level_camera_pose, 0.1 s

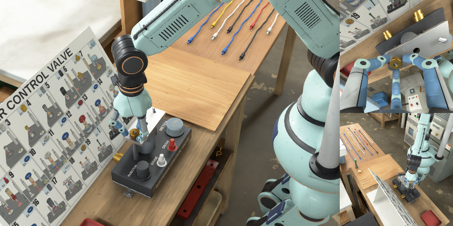R -85 906 838, 0 100 0, 100 0 6, 32, tips 0 -24 147, 21 12 146, -21 12 147. Base. Camera 1067, 1 71 71, 100 -1 0
R479726460500600500600500506032t500500500i500500500m500500500 B500500500

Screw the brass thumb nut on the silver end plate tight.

R479726460500600500600500505022t500506500i496498500m505497500
